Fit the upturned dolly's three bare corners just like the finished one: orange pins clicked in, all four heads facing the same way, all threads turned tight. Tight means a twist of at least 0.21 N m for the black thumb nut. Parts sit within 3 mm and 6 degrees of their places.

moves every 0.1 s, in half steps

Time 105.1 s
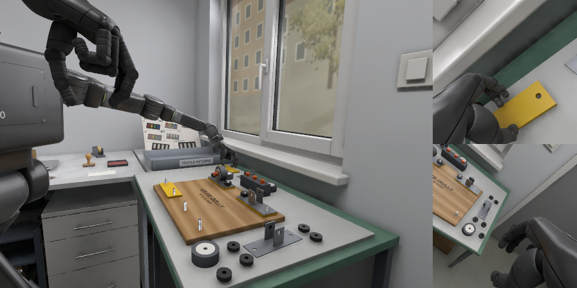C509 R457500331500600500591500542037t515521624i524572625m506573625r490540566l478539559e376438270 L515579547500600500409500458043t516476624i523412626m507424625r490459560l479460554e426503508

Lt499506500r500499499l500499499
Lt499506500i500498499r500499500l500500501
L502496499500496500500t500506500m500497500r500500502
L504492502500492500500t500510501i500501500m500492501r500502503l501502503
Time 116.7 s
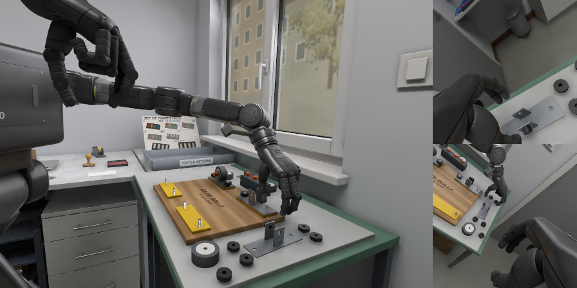C509 R457500330500600500591500542037t515521624i524572625m506573625r490540566l478539559e376438270 L535559381500600501449499586058t515490624i524416626m506416626r490460566l479461559e461498444

hold
hold
hold
hold
L496498501
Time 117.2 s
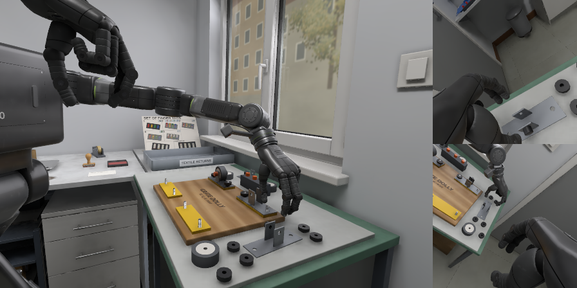C509 R457500330500600500591500542037t515521624i524572625m506573625r490540566l478539559e376438270 L535559381500600501449500586058t515490624i524416626m506416626r490460566l479461559e461498444

hold
hold
hold
L498520501t500499500m500501499
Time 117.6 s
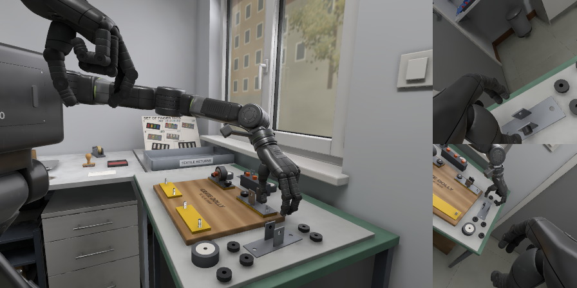C509 R457500330500600500591500542037t515521624i524572625m506573625r490540566l478539559e376438270 L535559381500600501449500586058t515490624i524416626m506416626r490460566l479461559e461498445

L498540504498498501500t501494500i500503500m500504499r500500499l500500499
L497554503t500499500i500501500m500501500r500499500l500500501
L500550503t500495500i500503500m500503500r500500499l500500499
L498544501t500501500i500501500m500499500r500500501l500500501
